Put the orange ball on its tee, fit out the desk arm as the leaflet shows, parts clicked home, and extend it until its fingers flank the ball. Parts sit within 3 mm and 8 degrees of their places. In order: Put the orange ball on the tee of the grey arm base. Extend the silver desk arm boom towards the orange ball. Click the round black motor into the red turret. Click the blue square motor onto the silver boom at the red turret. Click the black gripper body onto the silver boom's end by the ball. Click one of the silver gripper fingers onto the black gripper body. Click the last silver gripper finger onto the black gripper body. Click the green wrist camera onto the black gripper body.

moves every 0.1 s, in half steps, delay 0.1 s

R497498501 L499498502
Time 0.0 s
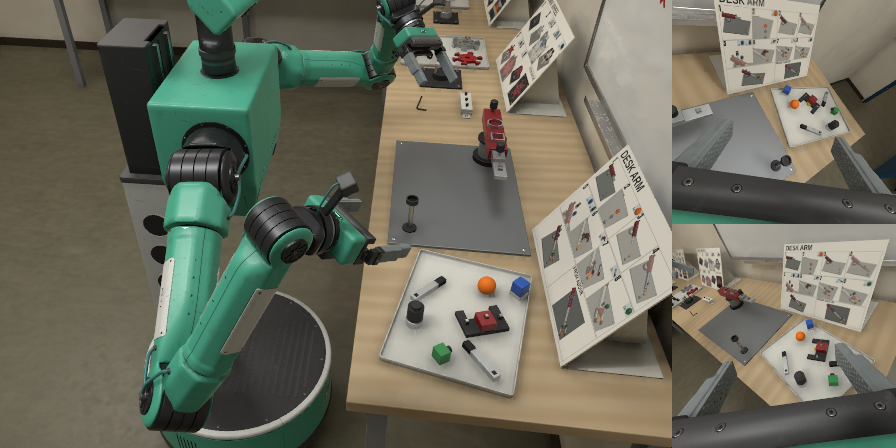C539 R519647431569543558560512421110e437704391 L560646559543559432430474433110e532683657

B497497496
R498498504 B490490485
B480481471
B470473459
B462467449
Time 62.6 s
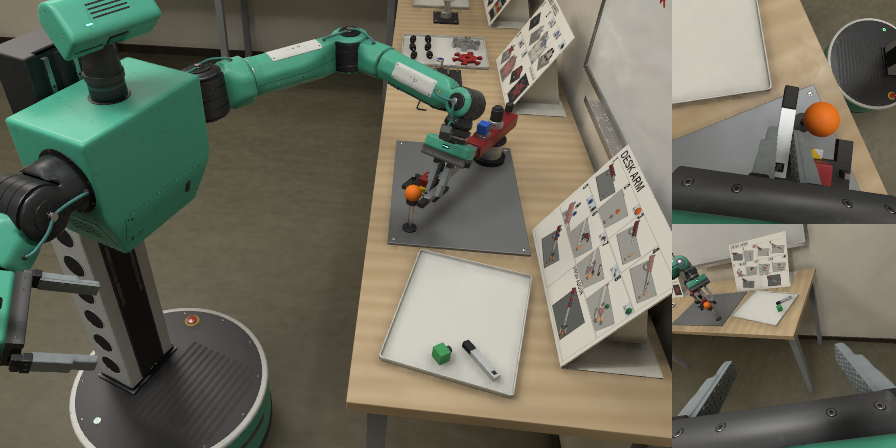C539 R421647380586543528525512404110e330704375 L559705531471589466423500564015e510651617

L497498501
L497496501
hold
hold
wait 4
L497496501501498498514
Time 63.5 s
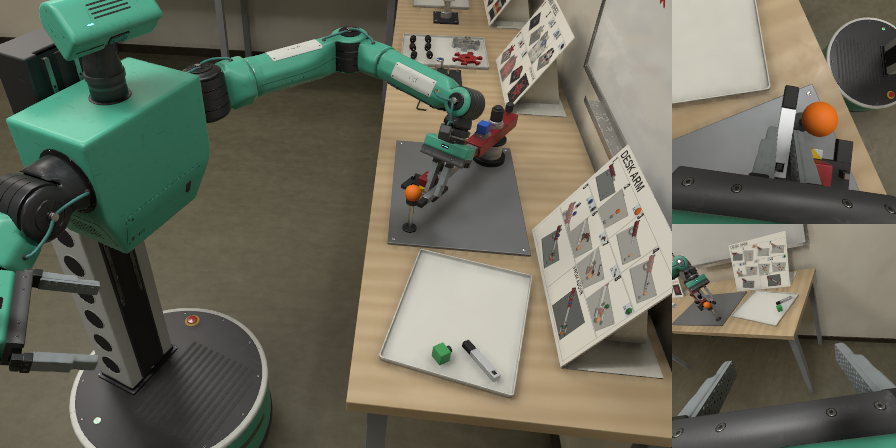C539 R422646381586544528525512404110e330704375 L558704531471590466424500564015e510651617

L497496501501498498507
hold
hold
hold
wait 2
L497468501
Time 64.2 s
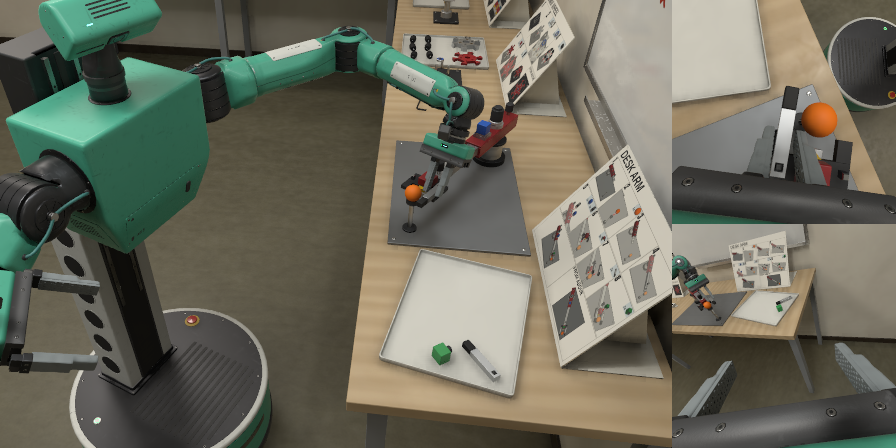C539 R421647380586544528525512404110e330704375 L558704531472590466423500564022e510651617

L498444495
L503448465499490502500
L506468435499480502500
L509488425497472501500e521490461
L507504429496468503500e514490469
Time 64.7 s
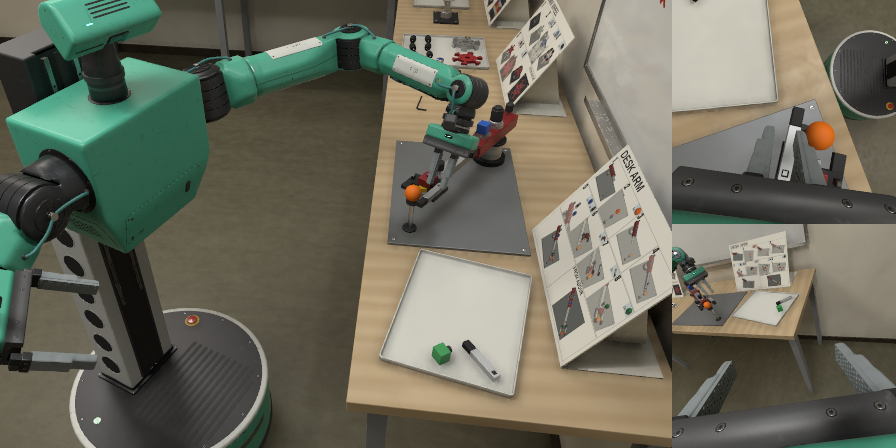C539 R421647380586544528525512404110e330704375 L559694521475589463417500556022e513648611

L508512427495466502500e515496467
L510516419496466500500
L511520408496466500500
L511524404496466500500
L512526402496466500500
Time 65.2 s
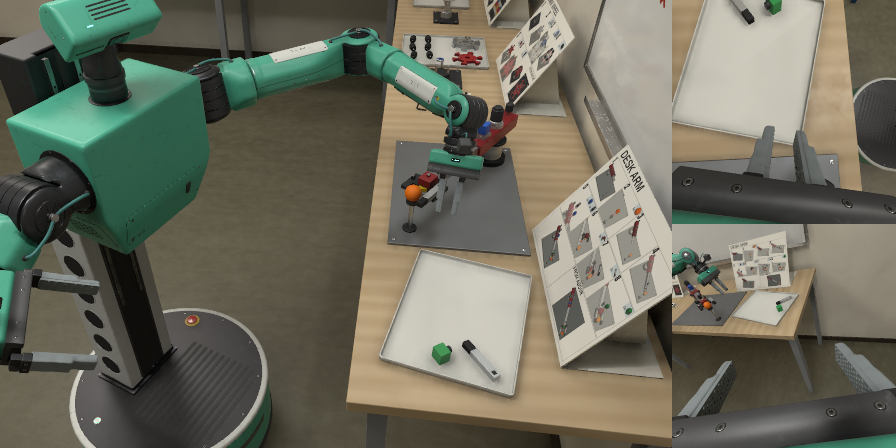C539 R421646381586544528525512404110e330704374 L562698501486588454405500530022e517647603

L512524402496466500500
L512524402496466500500
L511524404495468497500
L513526405495468497500e515494417
L513524405495466497500e512494415
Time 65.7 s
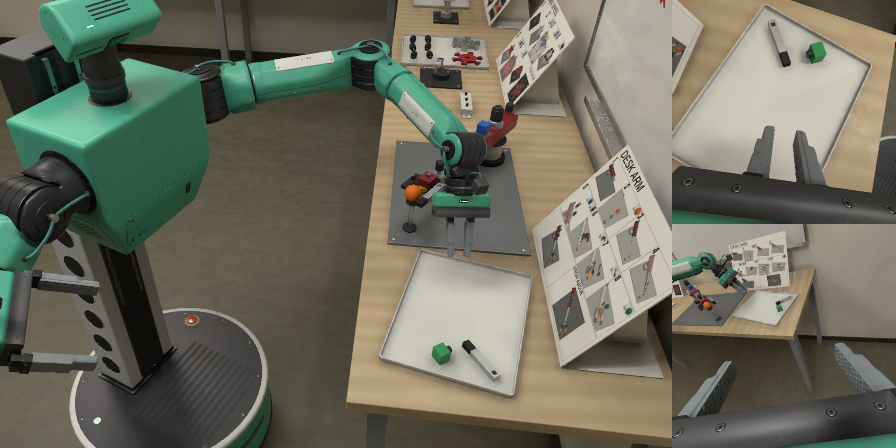C539 R421647380586544528525512404110e330704374 L565706470502586449400500496022e523647579

L513524405496466498500e508500409
L515524406496468498500e504500400
L515524406495468497500
L513522409496468495500
L511518424497474496500
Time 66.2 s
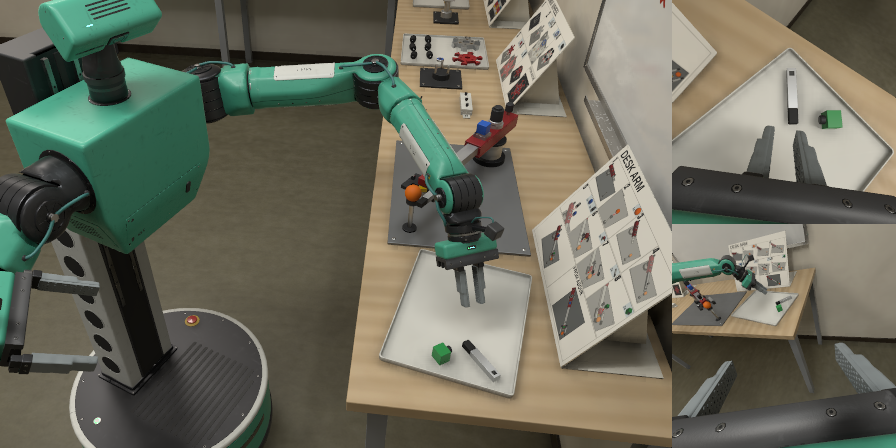C539 R421647380586544528525512404110e330704375 L568713446517584449405499468022e524647559

L507512445497480496500
L505506473497488496500
L501500494
hold
hold
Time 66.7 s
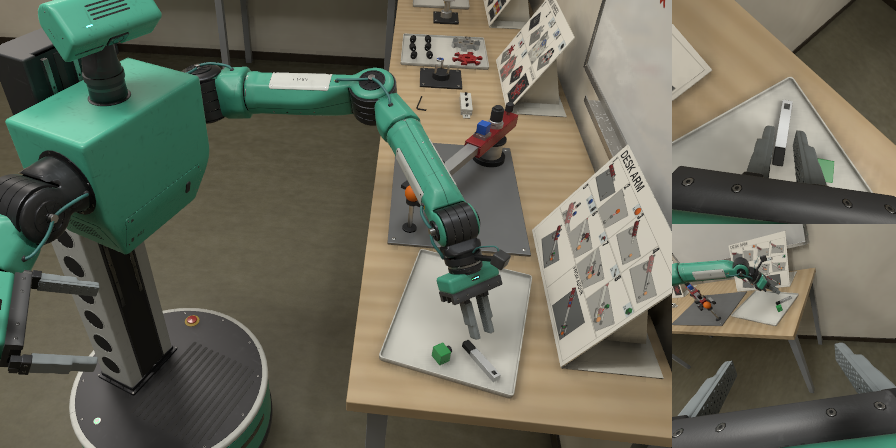C539 R421647380586543528525512404110e330704374 L570716433526583451411500454022e522647544

L507516488500500500514
L512534473
L512546470
L511546476
L507542488
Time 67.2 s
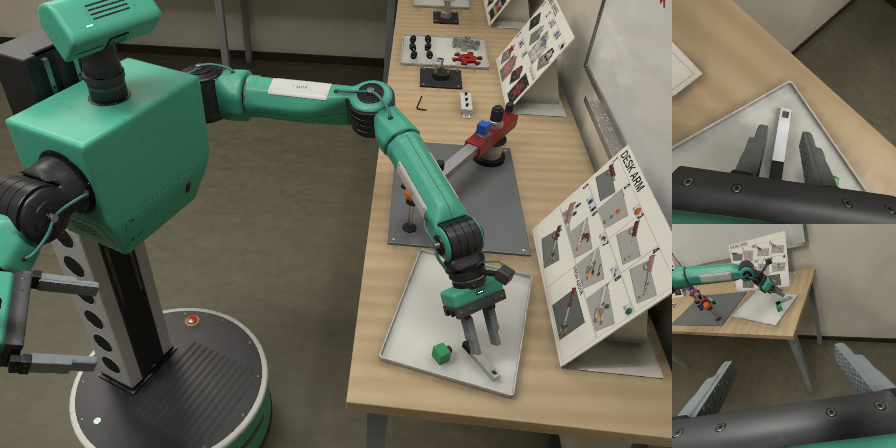C539 R421647380586543528525512404110e330704375 L572723428526583451411500454036e521653538

L501536498
L499520502
hold
hold
hold
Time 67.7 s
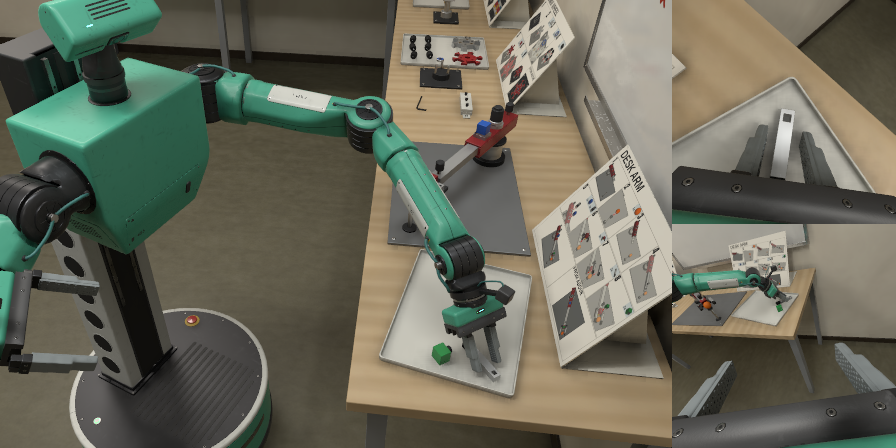C539 R421647380586543528525512404110e330704374 L573731426526583451411500454036e520659534

hold
L500498504
hold
L498496504
L498496504
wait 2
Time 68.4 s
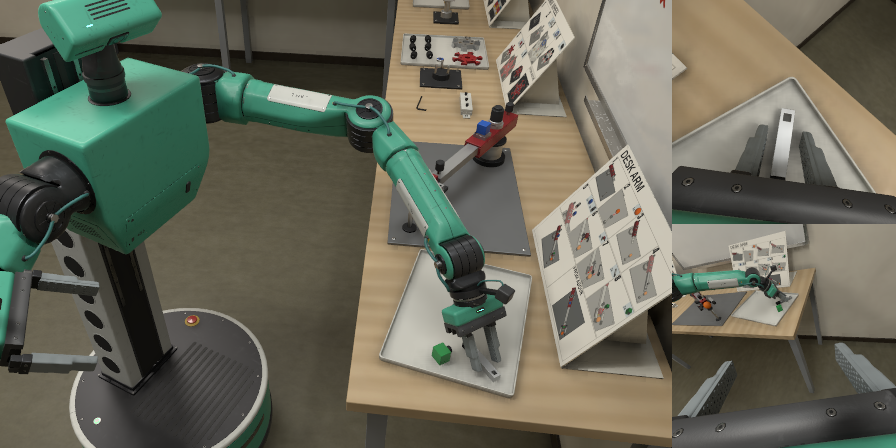C539 R421647380586543528525512404110e330704375 L573731426526583451411500454036e520659534

L499498502500500500464
hold
hold
hold
hold
hold
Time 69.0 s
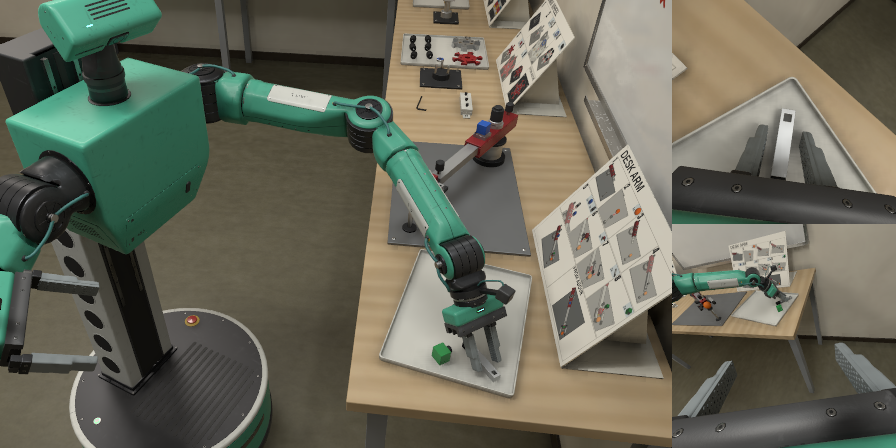C539 R421647380586543528525512404110e330704375 L573731426526583451411500454035e520659534

hold
hold
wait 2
L497468510500496500500
L496440520500490500500
L491436545500482500500
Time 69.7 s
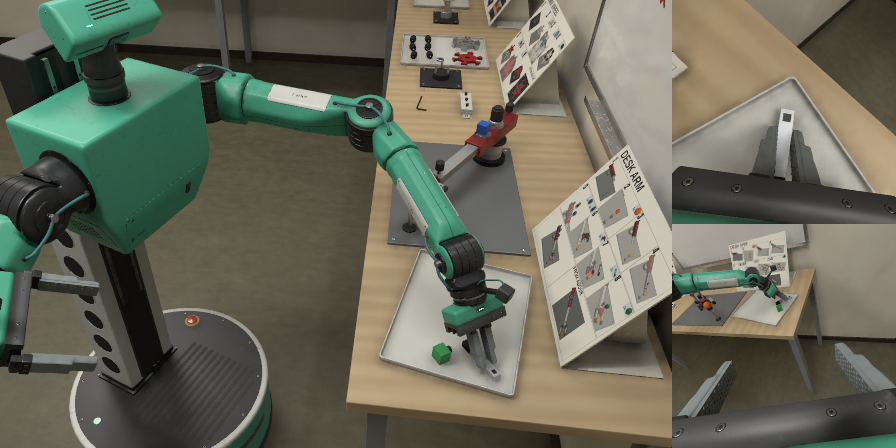C539 R422647380586543528525512404110e330704374 L573727427527583451413500452015e521654537

L485450567499476502500
L486462572499468502500
L489470567500464500500e499442536
L488474569500462500500e495444534
L484472576500462500500
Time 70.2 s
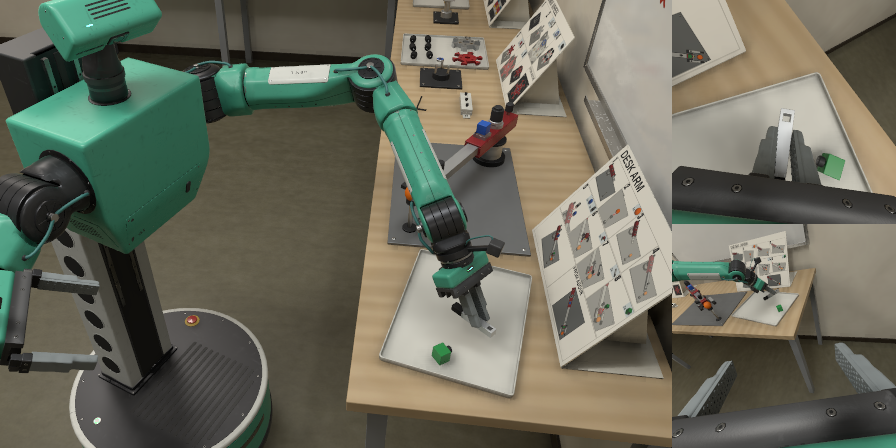C539 R421647380586543528525512404110e330704375 L571716442538583459426500432015e522640549

L482472584500462500500
L481470590500462500500
L480472596501462503500
L478472595501462503500
L478472595502462501500e490468549
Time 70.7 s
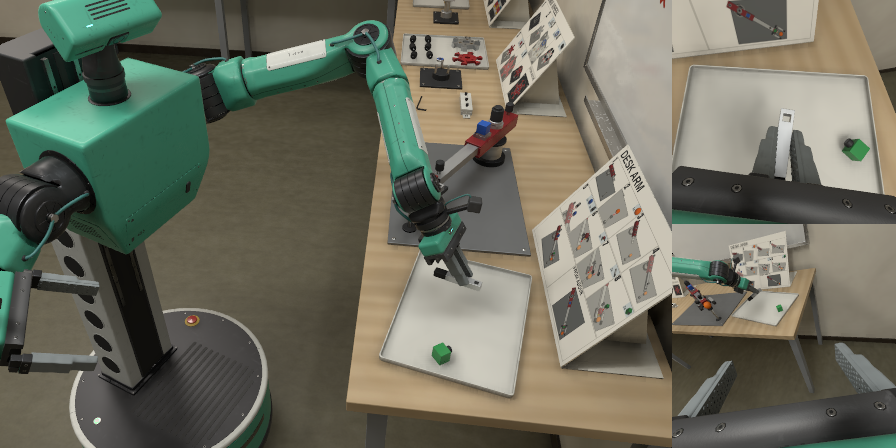C539 R421647380586543528525512404110e330704374 L565707467551583476458499409015e520626567

L478470595502462501500e489472551
L477470594500462500500e494498562
L477472597500460500500e494506562
L477472597502460501500
L476470596502462501500
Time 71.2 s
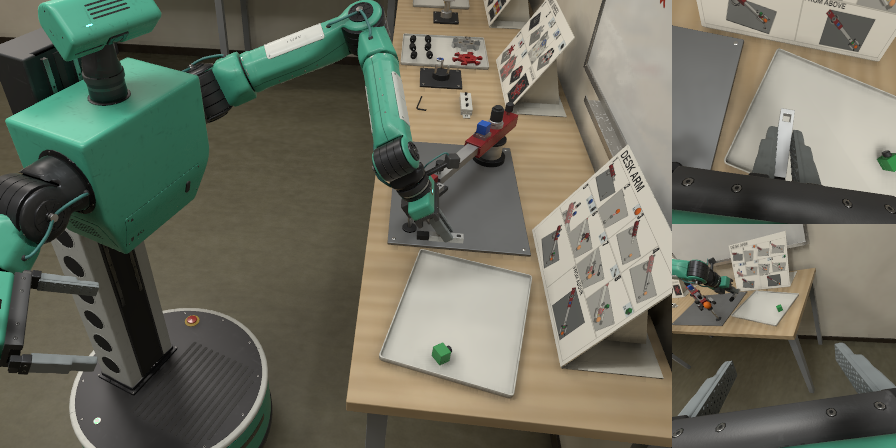C539 R421647380586543528525512404110e330704375 L560700490556583494490499401015e518623581

L474470595502462501500
L475470598501460503500
L476472596501460503500e479488552
L475474593500462500500
L476478587502462501500e487516550
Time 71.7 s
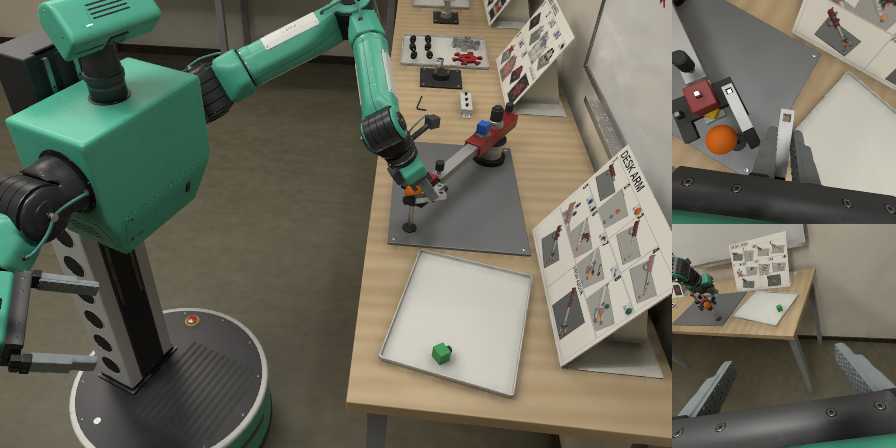C539 R421647380586543528525512404110e330704375 L554692516554583514526499403015e512620597

L478484579502462501500e492526544
L480492571502462501500
L481498565502462501500
L480514562500462500500
L482530559500462500500
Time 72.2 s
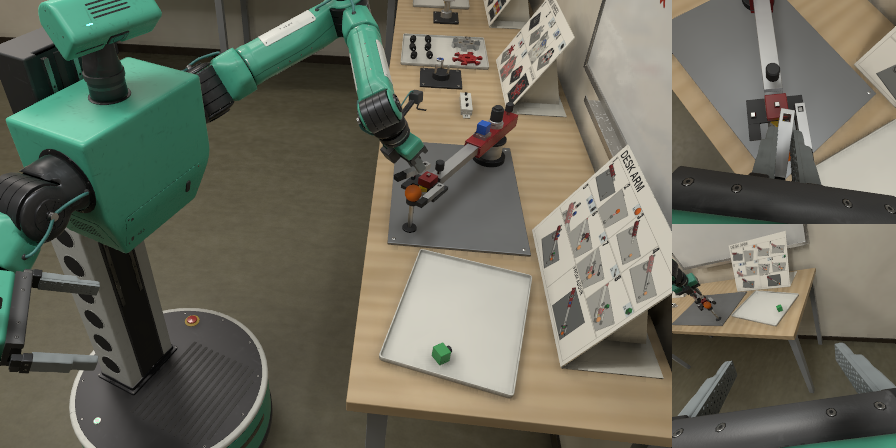C539 R421647380586543528525512404110e330704375 L549689536546583532558500419015e509623608

L487542541502468501500
L493544521501476503500
L496526507500488500500
L496508503500496500500
hold
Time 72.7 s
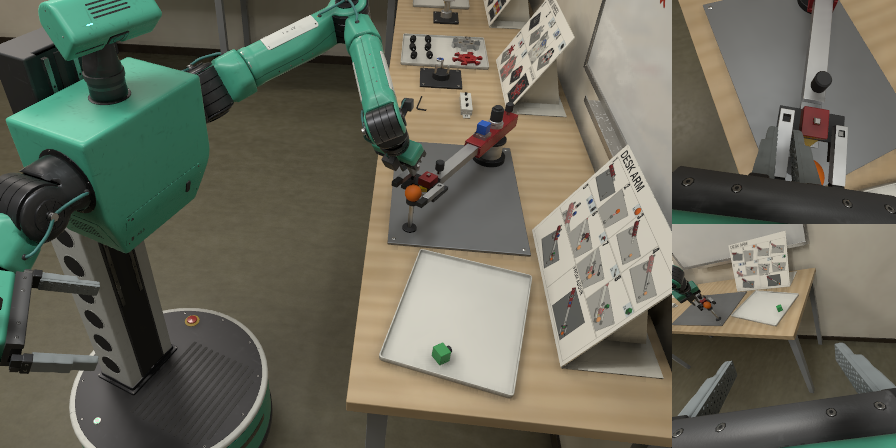C539 R422647380586544528525512404110e330704375 L546698545536583543577500436015e510628610

hold
hold
hold
L500498500
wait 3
L496502498
L496506495498502499500e502496492
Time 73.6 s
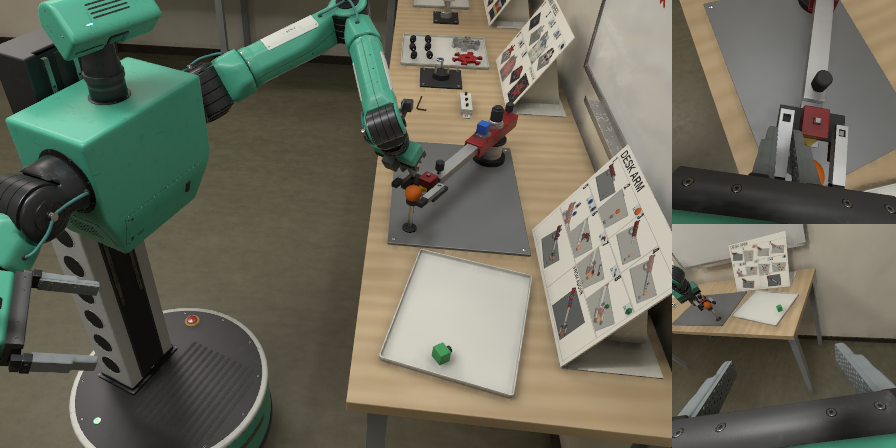C539 R421647380586543528525512404110e330704375 L546698545535583543577500436015e510628609

L496514498
L499518502
L501524503
L501524503
L499516502
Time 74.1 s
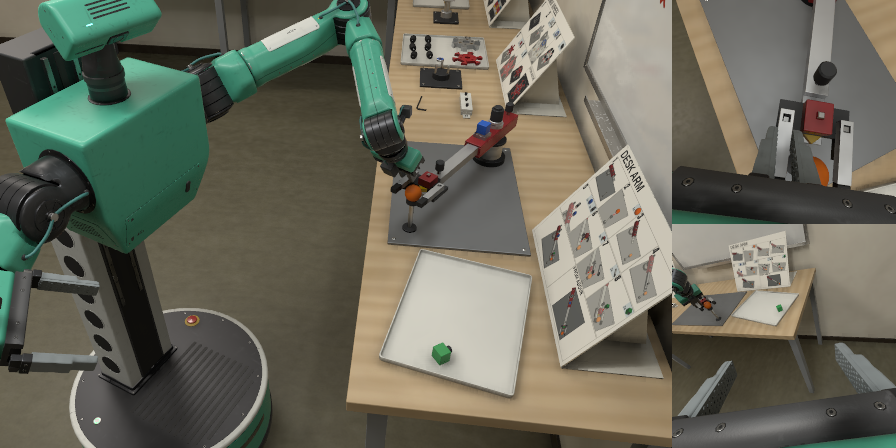C539 R421647380586543528525512404110e330704375 L546703544536583542576500435015e511629609

hold
hold
hold
L498502504
L496498503
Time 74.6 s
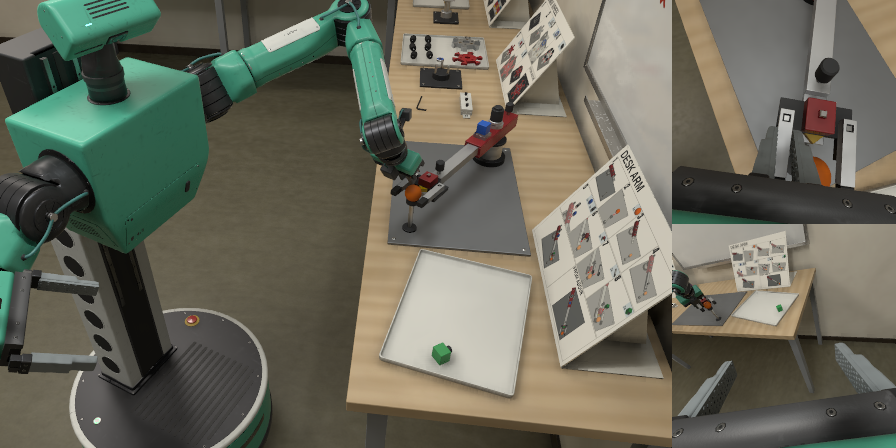C539 R421647380586543528525512404110e330704375 L546704544536583543576500435015e511630608

hold
hold
hold
hold
L497498501500500500514
L497498501500500500507
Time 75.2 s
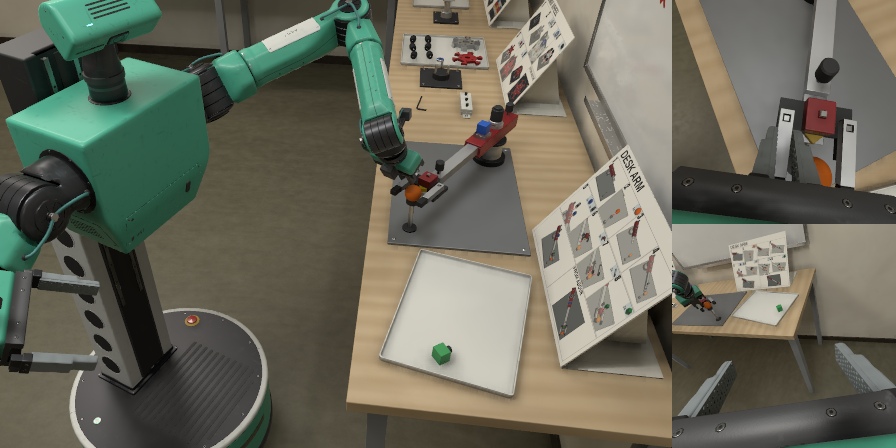C539 R421647380586544528525512404110e330704375 L546704544536583543576500435018e511630609

hold
hold
hold
hold
L499466502
L500436496499500502500e490474501
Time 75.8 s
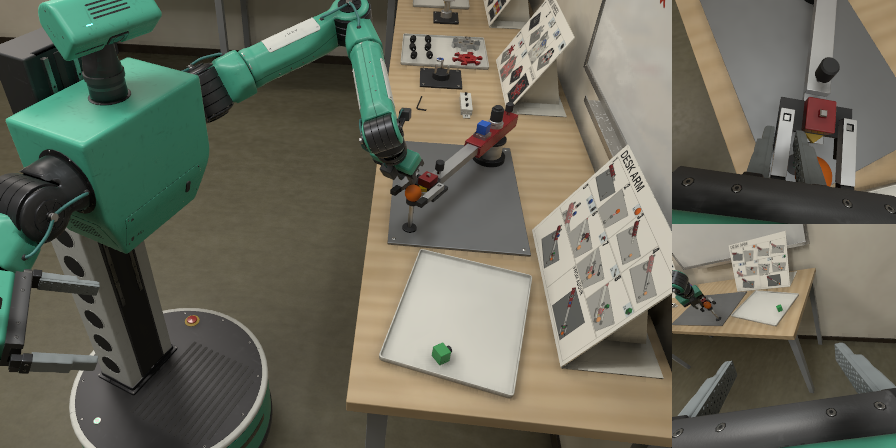C539 R421647380586543528525512404110e330704375 L546703544536583543576500435022e511630609

L499434463496504503500e500466475
L502450428495510504500e515470447
L504478404494514506500e525478425
L505506394492514507500e529490413
L504520391492514507500
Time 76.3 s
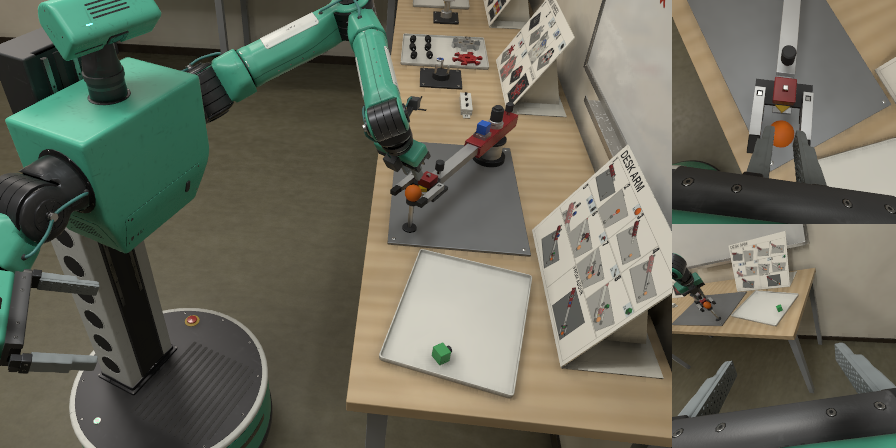C539 R421647380586544528525512404110e330704375 L547692524536586535570500429022e514622594

L505524394494512506500
L505526394494510506500
L504528395494510503500
L504528395494512503500e514516407
L504528395493512505500e509518403
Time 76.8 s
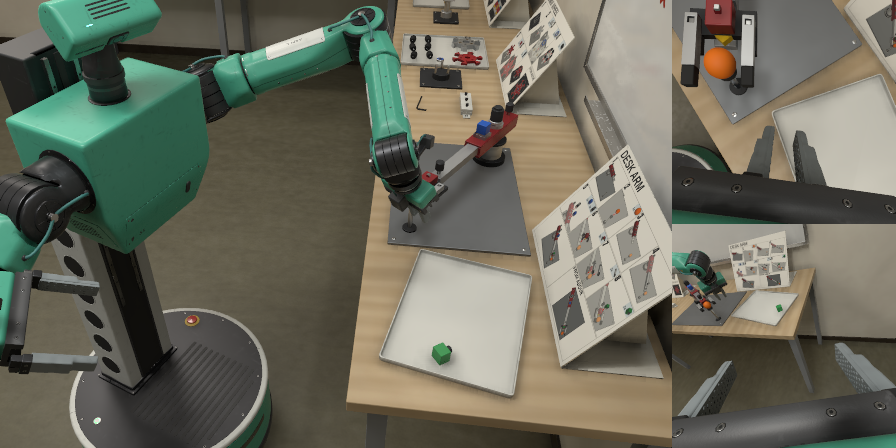C539 R421647380586544528525512404110e330704375 L548698497534590529563501422022e519625574

L505528394493510505500
L505528394495510504500
L506528396495510504500
L506528396494510506500
L506528396493512505500
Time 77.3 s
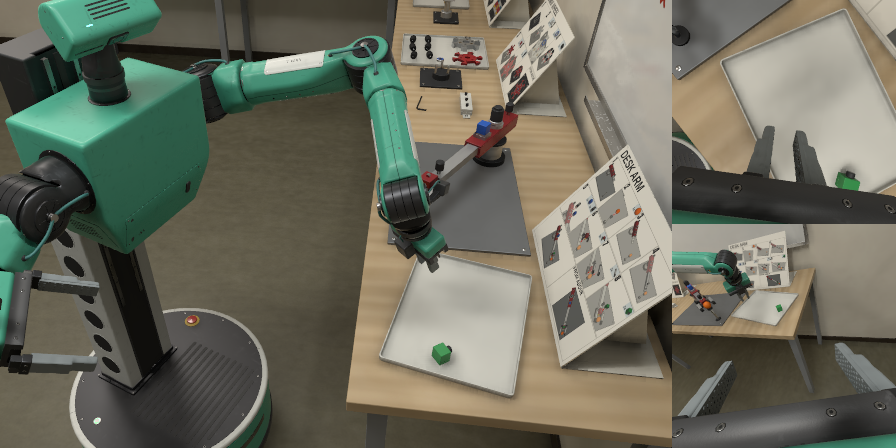C539 R421647380586544528525512404110e330704375 L549706467531593522556501417022e520631548

L505528394494512503500
L504526395495510504500
L505526398495510504500
L505522414495510504500
L503516436496508503500
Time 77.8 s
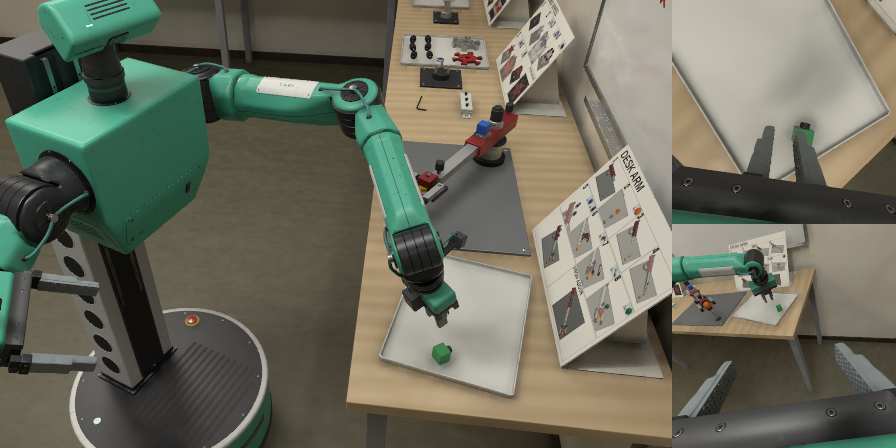C539 R421647380586544528525512404110e330703375 L549715438527595515547501412022e513642521

L502506467
hold
hold
hold
hold
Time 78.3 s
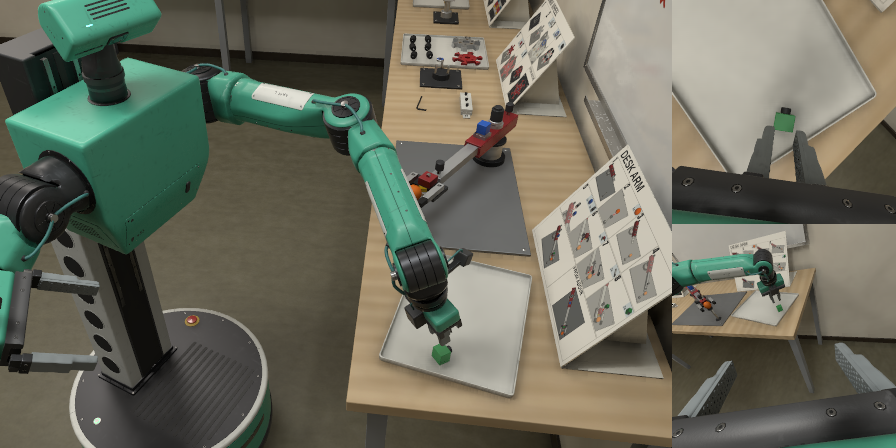C539 R421647380586543528525512404110e330703374 L550716432526596514545501411022e509647513

hold
L501498503500500500528
hold
hold
hold
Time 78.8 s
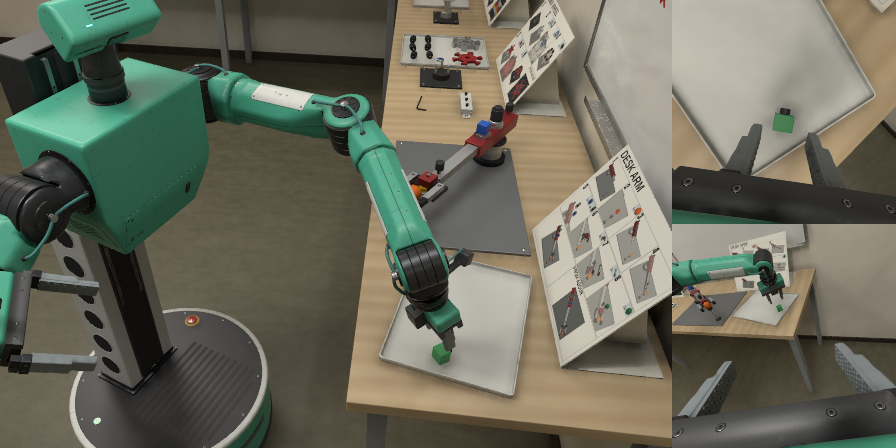C539 R421647380586543528525512404110e330703375 L550716432526596514545501411050e509647512

L502510505
L510528507
L514542508
L512548507
L508544507
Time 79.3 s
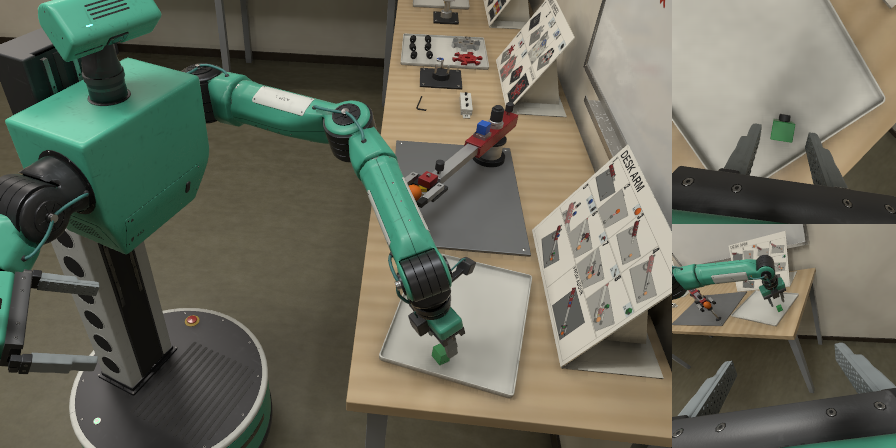C539 R421647380586543528525512404110e330703375 L552723433526596514545501411050e509650512

L502538505
L500526504
hold
L499500502
hold
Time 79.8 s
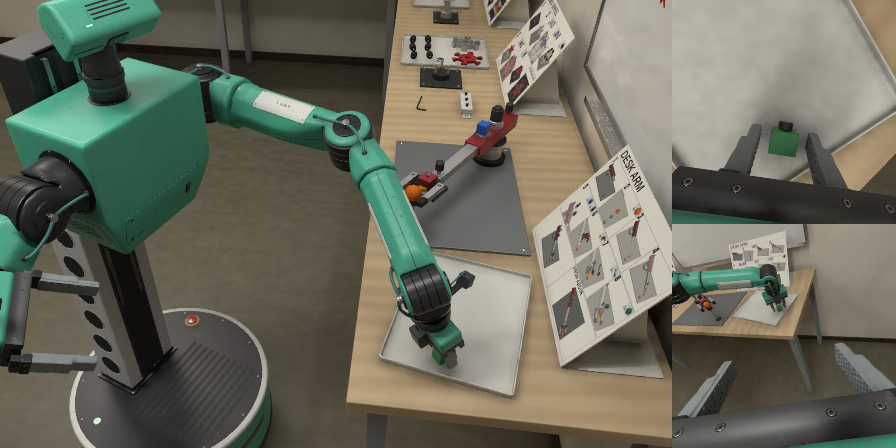C539 R421647380586543528525512404110e330703375 L553731433526596514545501411050e509656511

hold
hold
hold
L497498505
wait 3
L499498502498500499460
